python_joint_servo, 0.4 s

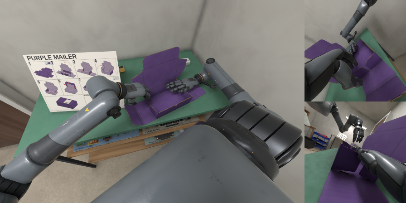R joints -12 52 19 81 123 -96 -83, 368 -430 3, 2 56 -83, 36 77 53, 26, tips 54 104 74, 33 140 100, 6 153 102, -22 144 97. L joints 49 25 -61 119 54 -59 -10, 403 -177 112, 17 -19 -97, 12 98 -17, 44, tips 17 -15 124, 26 -76 125, 6 -75 124, -15 -75 121. Torso joints 664. Base. Head -35 55. Camera 106 -39 558, 47 -33 -82, -57 -82 0
right.servo_j([-0.206, 0.914, 0.326, 1.417, 2.150, -1.682, -1.441])
right.gripper.move(0.026)
right.move_thumb(0.054, 0.104, 0.074)
right.move_index(0.033, 0.140, 0.100)
right.move_middle(0.006, 0.153, 0.102)
right.move_ring(-0.022, 0.144, 0.097)
left.servo_j([0.855, 0.441, -1.069, 2.069, 0.947, -1.031, -0.168])
left.gripper.move(0.044)
left.move_thumb(0.017, -0.015, 0.124)
left.move_index(0.026, -0.076, 0.125)
left.move_middle(0.006, -0.075, 0.124)
left.move_ring(-0.015, -0.075, 0.121)
torso.move(0.664)
base.move(0.000, 0.000, 0.000)
head.move(-0.609, 0.960)

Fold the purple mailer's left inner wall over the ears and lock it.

right.servo_j([-0.178, 0.907, 0.295, 1.365, 2.140, -1.699, -1.435])
right.gripper.move(0.027)
right.move_thumb(0.057, 0.103, 0.074)
right.move_index(0.034, 0.142, 0.097)
right.move_middle(0.006, 0.152, 0.101)
right.move_ring(-0.022, 0.142, 0.100)
left.servo_j([0.590, 0.719, -0.995, 2.210, 1.055, -0.770, -0.428])
left.gripper.move(0.052)
left.move_thumb(0.016, -0.012, 0.124)
left.move_index(0.027, -0.081, 0.124)
left.move_middle(0.006, -0.081, 0.124)
left.move_ring(-0.016, -0.081, 0.121)
torso.move(0.663)
